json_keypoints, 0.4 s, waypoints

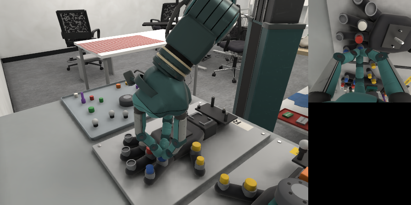R 239 539 68, 1 2 -100, -94 -34 -2, 0, tips 0 -7 154, 7 4 152, -7 4 154. Base. Camera 211 845 332, 12 -88 -47, -99 -12 -3
{"arm": {"points": [237.5, 536.8, 187.5, 248.2, 542.3, 67.7, 229.3, 535.5, 67.4], "thumb": [0.0, -6.7, 153.6], "index": [6.9, 4.0, 151.7], "middle": [-7.2, 4.2, 153.8]}, "base": [0.0, 0.0, 0.000]}

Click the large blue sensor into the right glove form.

{"arm": {"points": [238.8, 536.2, 171.8, 248.3, 538.9, 51.8, 229.4, 532.2, 51.8], "thumb": [0.0, 7.0, 147.1], "index": [-7.0, -3.7, 143.9], "middle": [9.2, -5.3, 143.3]}, "base": [0.3, 0.0, 0.000]}
